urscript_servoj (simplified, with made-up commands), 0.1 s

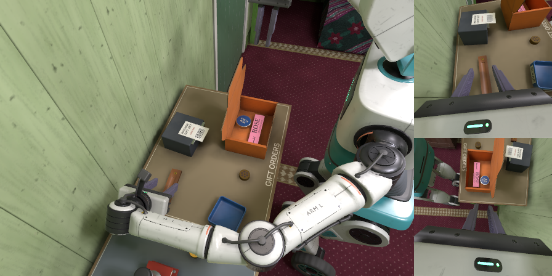R joints 105 39 -75 88 -64 101 -38, 458 -132 246, -5 34 -94, 99 10 -2, 28. L joints 81 62 -81 51 -51 88 -91, 538 411 63, 14 -67 -73, -98 -21 0, 56. Torso joints 261. Base. Camera 210 677 842, 31 -50 -81, -88 -47 -4
right: servoj([1.8400, 0.6822, -1.3030, 1.5289, -1.1116, 1.7569, -0.6690])
right: rq_move(199)
left: servoj([1.4078, 1.0805, -1.4061, 0.8871, -0.8890, 1.5407, -1.5870])
left: rq_move(144)
set_torso([0.261])
set_base([0.000, 0.000, 0.0000])

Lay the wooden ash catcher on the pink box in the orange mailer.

left: servoj([1.3920, 1.0794, -1.4058, 0.8926, -0.8866, 1.5259, -1.5929])
